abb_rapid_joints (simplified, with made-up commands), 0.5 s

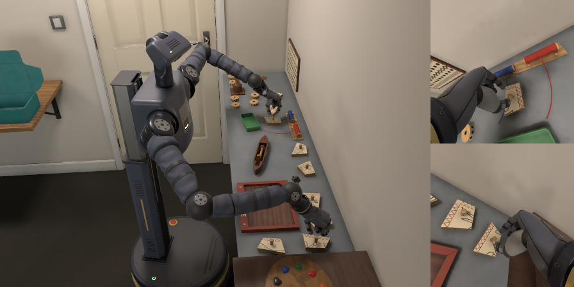R joints 60 49 -64 79 53 -55 30, 665 -333 852, 0 0 -100, 100 1 0, 14, tips 15 26 124, 16 67 125, 6 43 74, -10 40 66, -22 39 60. L joints 50 91 -72 109 47 -47 65, 465 510 852, 0 0 -100, -90 -43 0, 14, tips 15 -26 125, 16 -67 125, 6 -43 75, -10 -40 66, -21 -39 59. Torso joints 668. Base. Camera 527 -1388 1976, -17 80 -57, 98 17 -5
T_ROB_R: MoveAbsJ [60.1,49.4,-64.1,78.8,53.1,-55.5,30.4], v10, fine, tool0;
T_ROB_R: g_MoveTo 14.1;
T_ROB_R: Set_thumb [15.1,26.1,124.0];
T_ROB_R: Set_index [15.6,67.0,124.9];
T_ROB_R: Set_middle [6.4,43.3,74.2];
T_ROB_R: Set_ring [-10.0,40.4,66.1];
T_ROB_R: Set_little [-21.6,39.4,59.6];
T_ROB_L: MoveAbsJ [49.9,90.5,-72.3,108.6,47.0,-46.7,64.9], v10, fine, tool0;
T_ROB_L: g_MoveTo 13.9;
T_ROB_L: Set_thumb [15.3,-26.2,124.6];
T_ROB_L: Set_index [15.6,-66.8,125.5];
T_ROB_L: Set_middle [6.3,-43.4,74.5];
T_ROB_L: Set_ring [-9.8,-40.2,66.1];
T_ROB_L: Set_little [-21.0,-39.0,59.4];
Set_torso [667.8];
Set_base [0.0,0.0,0.0];

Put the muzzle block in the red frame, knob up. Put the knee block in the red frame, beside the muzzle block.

T_ROB_R: MoveAbsJ [58.3,48.2,-64.4,76.9,51.9,-53.2,30.5], v40, fine, tool0;
T_ROB_R: g_MoveTo 10.5;
T_ROB_R: Set_thumb [15.1,29.1,124.0];
T_ROB_R: Set_index [15.6,65.0,124.9];
T_ROB_R: Set_middle [6.3,43.3,73.6];
T_ROB_R: Set_ring [-10.1,40.4,66.2];
T_ROB_R: Set_little [-21.1,39.7,58.9];
T_ROB_L: MoveAbsJ [48.0,89.0,-73.6,106.9,43.7,-44.5,67.5], v40, fine, tool0;
T_ROB_L: g_MoveTo 7.2;
T_ROB_L: Set_thumb [15.3,-33.2,123.6];
T_ROB_L: Set_index [15.6,-61.8,124.5];
T_ROB_L: Set_middle [6.3,-43.4,73.5];
T_ROB_L: Set_ring [-10.0,-39.9,66.0];
T_ROB_L: Set_little [-21.1,-39.0,58.9];
